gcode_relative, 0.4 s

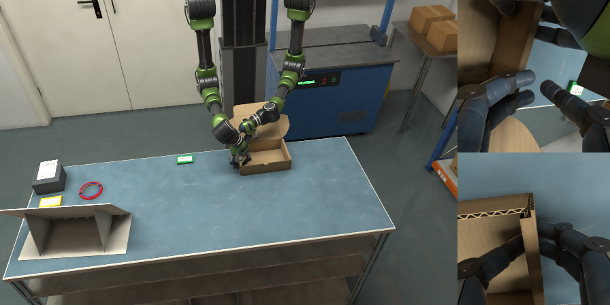R 474 -117 831, 0 0 -100, -2 -100 0, 3, tips 0 -10 143, 12 10 144, -12 10 145. L 402 -127 886, 21 -58 -79, 20 -76 61, 5, tips 0 15 146, 12 -7 144, -12 -6 143. Base. Camera 1649 -311 2055, -72 9 -69, 15 99 -3

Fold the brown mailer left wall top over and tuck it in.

T1 G91 G1 X0.0 Y0.0 Z0.0 A0.0 B0.0 C0.0 S0.0
T1 M100 (thumb) 0.0 -7.1 4.4
T1 M100 (index) 0.0 6.5 4.3
T1 M100 (middle) 0.0 6.4 3.8
T2 G91 G1 X0.0 Y0.0 Z0.0 A0.0 B0.0 C0.0 S23.8
T2 M100 (index) 0.0 -6.8 1.4
T2 M100 (middle) 0.0 -8.6 1.8
